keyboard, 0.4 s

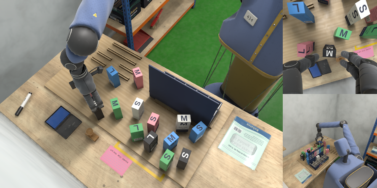R -248 842 485, 1 100 0, 52 -1 -86, 65, tips 0 -45 177, 15 43 178, -15 43 178. Base. Camera 1916, -4 86 51, 100 5 0

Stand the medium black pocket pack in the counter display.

> a3 f7 w1
